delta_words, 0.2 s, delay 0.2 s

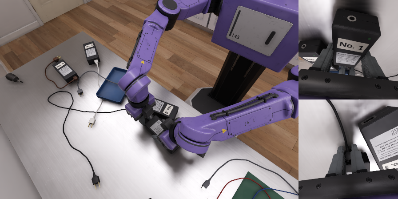R -53 569 278, 6 100 -6, 72 0 70, 17. L 16 564 222, -35 86 37, -73 0 -68, 60. Camera 594, -5 84 54, 100 6 0

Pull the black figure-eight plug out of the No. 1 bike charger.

R left 22 down 1 away 19 tipaway 1 cw 1 tipleft 2 close 17 L right 4 near 8 tipaway 0 close 10
